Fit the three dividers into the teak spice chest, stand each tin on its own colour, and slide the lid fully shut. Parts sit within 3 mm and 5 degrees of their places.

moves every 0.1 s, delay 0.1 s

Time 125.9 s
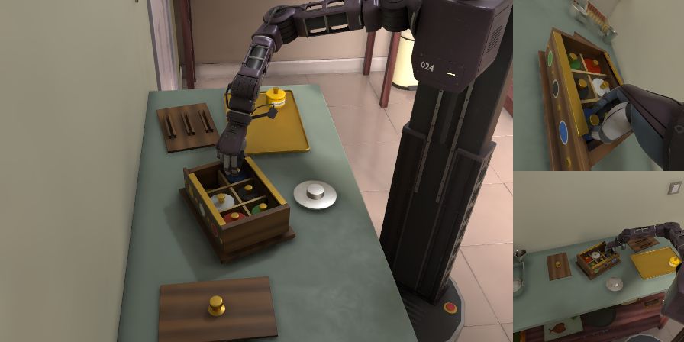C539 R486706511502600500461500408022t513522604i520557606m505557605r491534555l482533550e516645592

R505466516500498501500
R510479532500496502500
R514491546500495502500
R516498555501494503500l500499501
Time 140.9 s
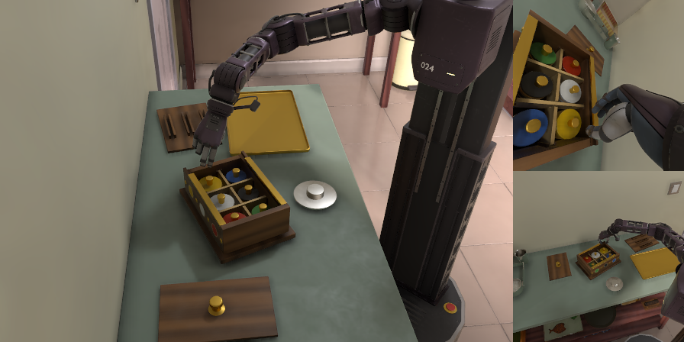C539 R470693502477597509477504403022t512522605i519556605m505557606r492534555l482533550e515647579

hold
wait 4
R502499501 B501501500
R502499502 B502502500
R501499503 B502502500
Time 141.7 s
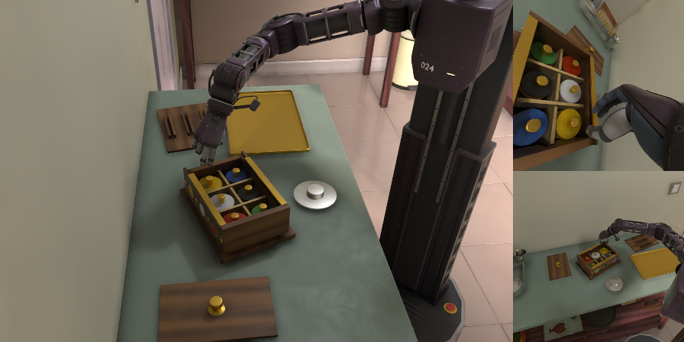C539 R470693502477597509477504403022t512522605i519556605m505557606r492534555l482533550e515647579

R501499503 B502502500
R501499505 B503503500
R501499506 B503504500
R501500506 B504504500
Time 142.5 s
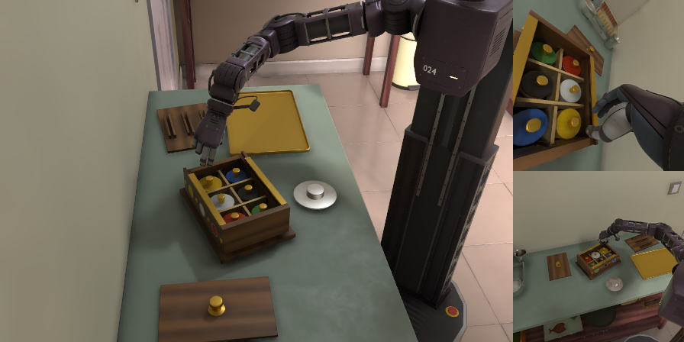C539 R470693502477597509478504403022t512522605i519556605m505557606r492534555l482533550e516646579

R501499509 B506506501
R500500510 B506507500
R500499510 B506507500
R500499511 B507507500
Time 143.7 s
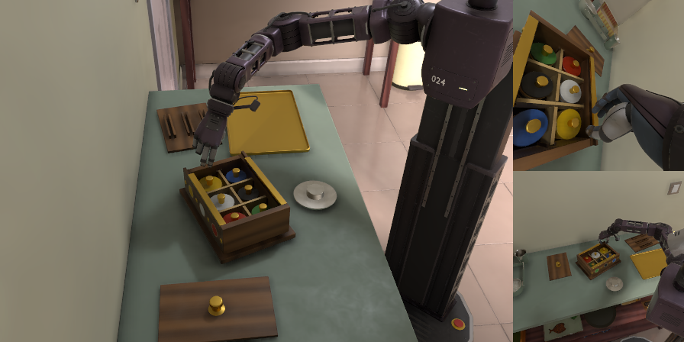C539 R470693502477597509478504403022t512522605i519556605m505557606r492534555l482533550e519644577

R500499516 B510511500
R500500516 B510511501
R499499516500501500500 B510511501
R499500516 B511511500
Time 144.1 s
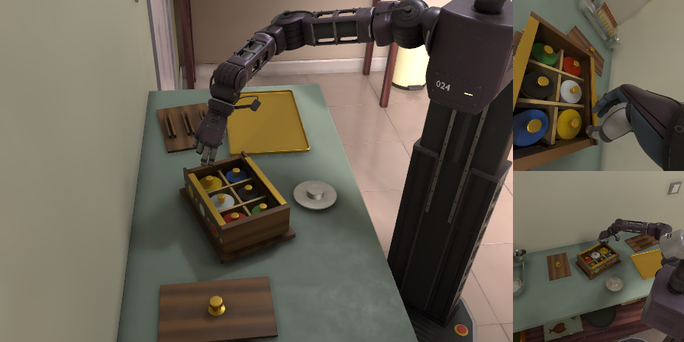C539 R471693502477597509478504403022t512522605i519556605m505557606r492534555l482533550e521642575

R500499518 B511512500
R500499517 B511512500
R500499517 B511512501
R499499518 B512512501
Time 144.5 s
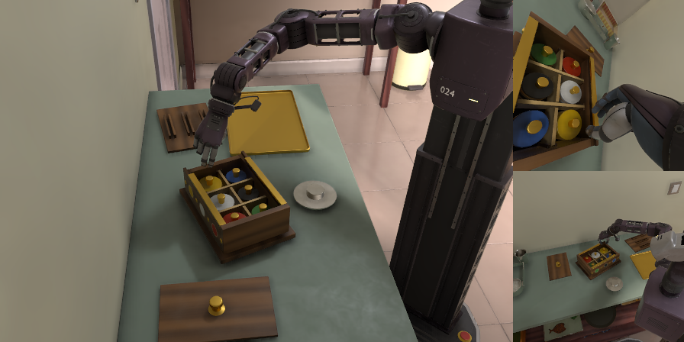C539 R471693502477597509477504403022t512522605i519556605m505557606r492534555l482533550e524639573

R499500518 B511512500
R499500519 B512512500
R500500519 B512512500
R499499518 B512513501
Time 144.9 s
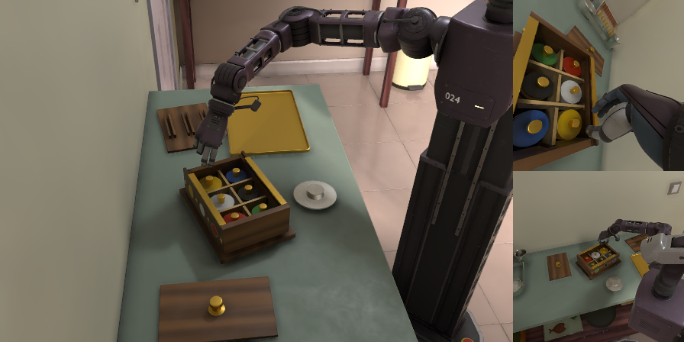C539 R471693502477597509477504403022t512522605i519556605m505557606r492534555l482533550e526637571

R499499518 B511513501
R499499519 B512513501
R499499519 B512513500
R499500519 B512513500
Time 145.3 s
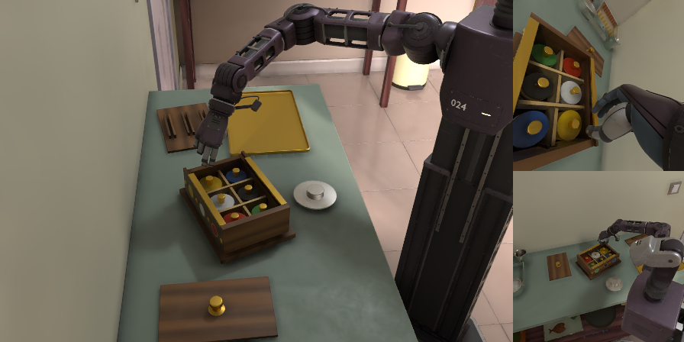C539 R471693502477597509478504403022t512522605i519556605m505557606r492534555l482533550e529634567

R499500519 B512513500
R499499519 B512513500
R499499518 B512513501
R499499519 B512513501
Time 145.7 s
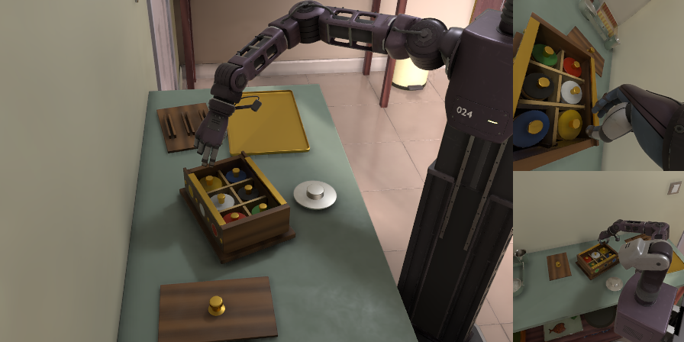C539 R471693502477597509478504403022t512522605i519556605m505557606r492534555l482533550e531631564

R499500519 B512513500
R499500518 B512512500
R499499518 B512512501
R499499519 B512513501
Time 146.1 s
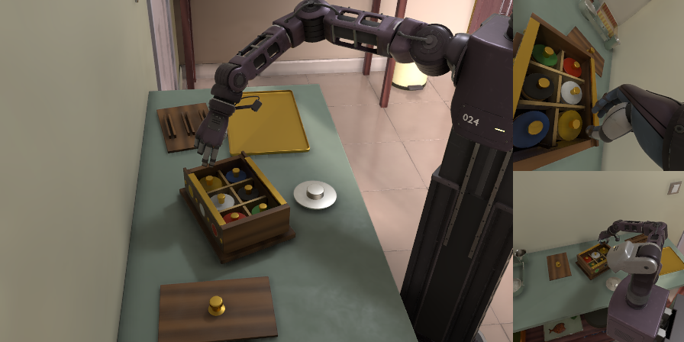C539 R471693502477597509478504403022t512522605i519556605m505557606r492534555l482533550e534628560

R499500518 B511513500
R500499517 B511512500
R499499517 B511512500
R498499517 B511512500
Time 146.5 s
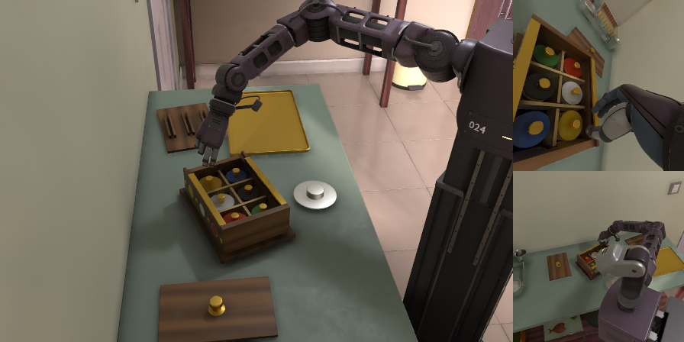C539 R472693502477597509478504403022t512522605i519556605m505557606r492534555l482533550e537625553

R499500517 B511511501
R500500516 B511511501
R499500516 B511511500
R499499515 B510511500
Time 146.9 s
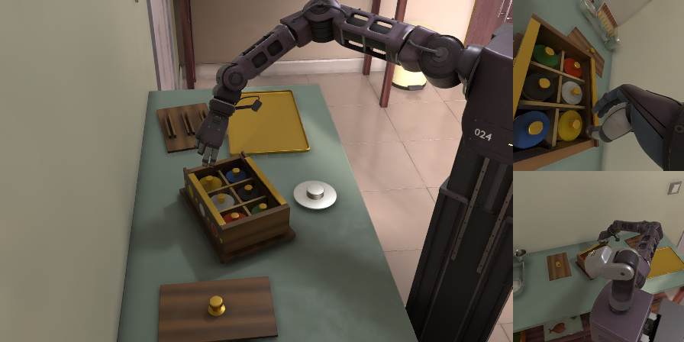C539 R471693502477597509478504403022t512522605i519556605m505557606r492534555l482533550e539623548

R499499515 B510511500
R499499515 B509510501
R499499514 B509510501
R499499513 B509510500
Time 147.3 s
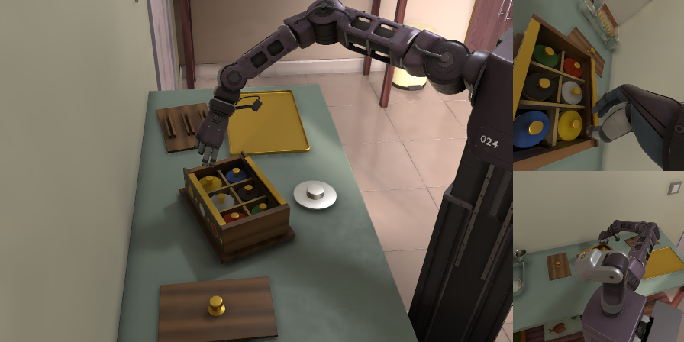C539 R471693502477597509478504402022t512522605i519556605m505557606r492534555l482533550e541622543

R500500513 B509509500
R500499512 B508508500
R500500512 B508508500
R499499512 B508509500
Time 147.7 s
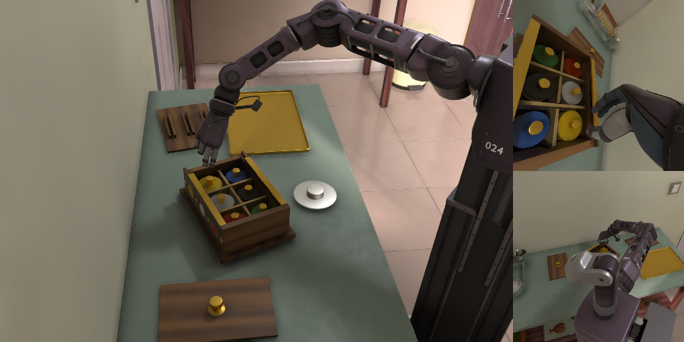C539 R471693502477597509478504402022t512522605i519556605m505557606r492534555l482533550e542622538

R500499511500501500500 B507508501
R500499509 B507507501
R500500509 B506507500
R499500510 B506507500
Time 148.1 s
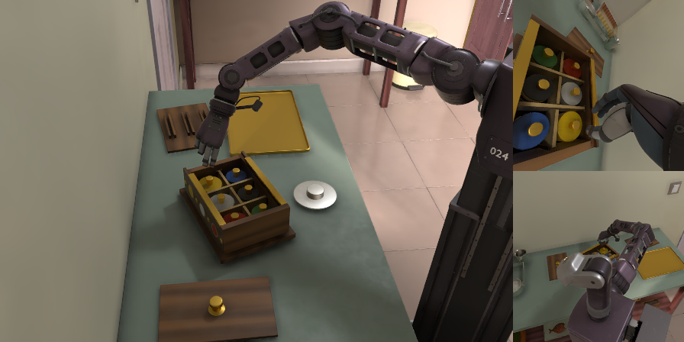C539 R472693501477597509477504403022t512522605i519556605m505557606r492534555l482533550e543621535

R500499508 B506506500
R500499507 B506505500
R500500506 B505505500
R500500506 B504505500
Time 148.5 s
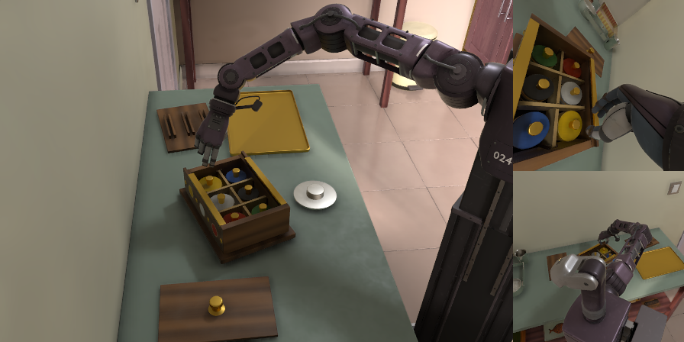C539 R471693502477597509477504403022t512522605i519556605m505557606r492534555l482533550e544621532

R501499506 B503504500
R501499505 B503503500
R501499504 B503503500
R500499503 B503503500
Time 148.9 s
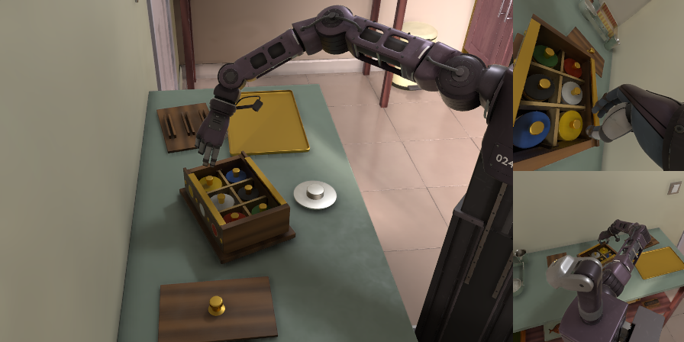C539 R472693502477597509477504403022t512522605i519556605m505557606r492534555l482533550e545622529

R500499502 B502502500
R501499502 B502502500
hold
R501500501
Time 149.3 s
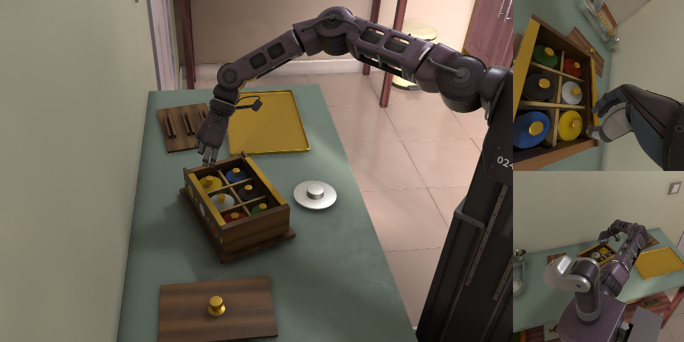C539 R472693502477597509477504403022t512522605i519556605m505557606r492534555l482533550e545622528

hold
hold
hold
R501499498
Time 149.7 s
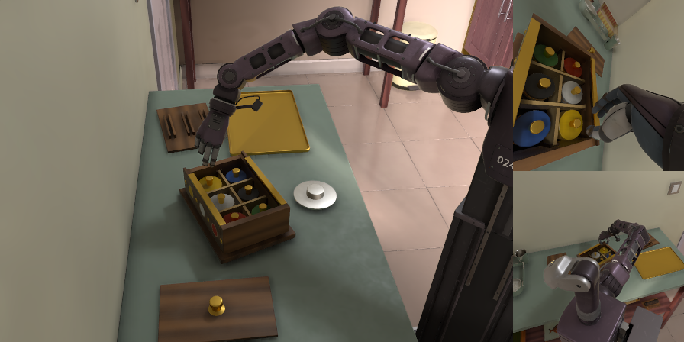C539 R472693502477597509477504403022t512522605i519556605m505557606r492534555l482533550e545622528

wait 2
R501499497
R502500490t500492500i500508500m500508500
R502500479500500499500
R503501465499500498500
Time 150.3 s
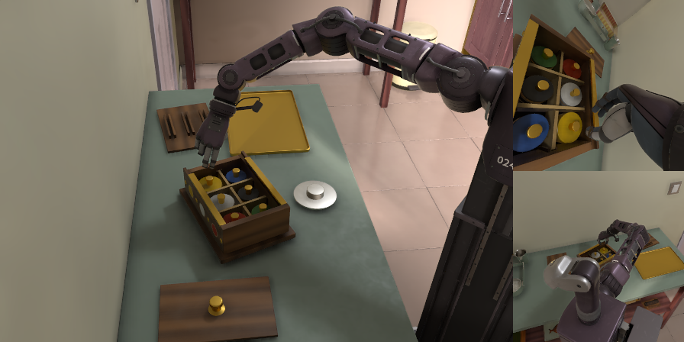C539 R472693500477597509477504403029t512519605i520561606m505561606r492534555l482533550e545622528

R504501453499500497500
R505502446498500496500
R505502444498500496500
R505502442498500496500
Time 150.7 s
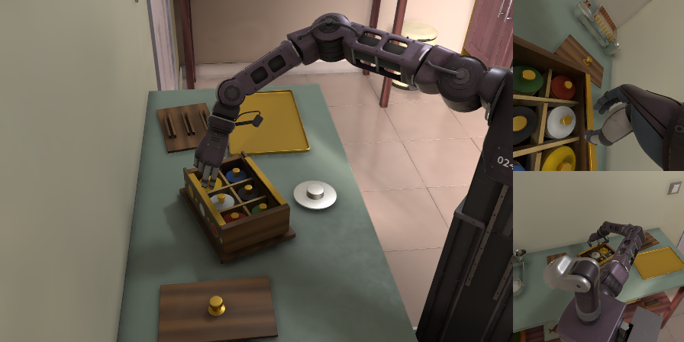C539 R473694482482598507478503403037t512515605i520564606m505565606r492534555l482533550e542624525

R505502441498500495500
R505501442498501495500
R505502442498501495500
R505502442498500496500
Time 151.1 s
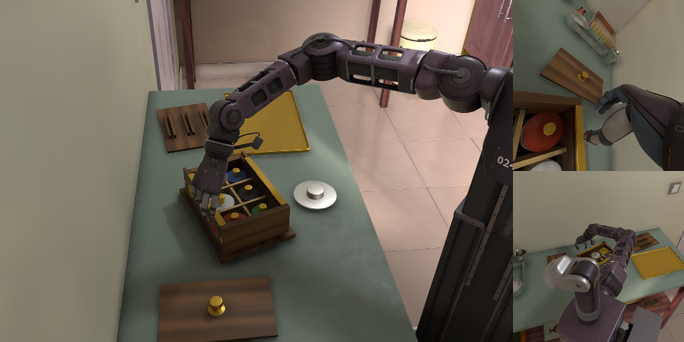C539 R476695456489599505477502403038t512514605i520564606m505565606r492534555l482533550e535634514

R505502442498500496500
R506505443498500496500
R506510444498500496500
R505517448498500496500
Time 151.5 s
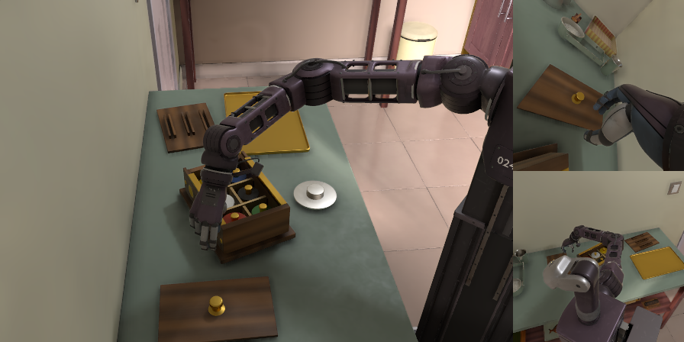C539 R478697433495600502477501403038t512514605i519564606m505565606r492534555l482533550e530643500

R504522455498501496500
R504523465
R504521474499500499500
R503515484e500507482
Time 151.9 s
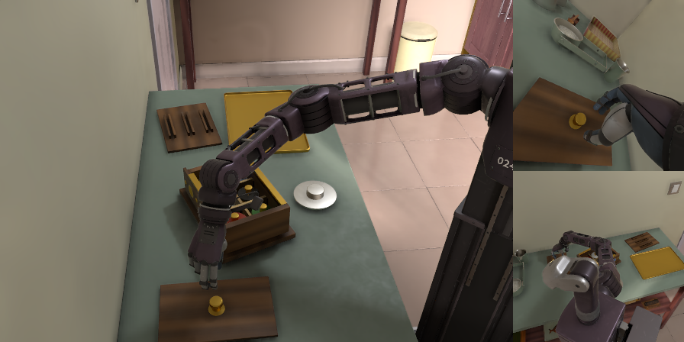C539 R479706418500600501477501403038t512514605i519564606m505565606r492534555l482533550e529650486

R502509491e500503489
R502504495e499501494
hold
hold
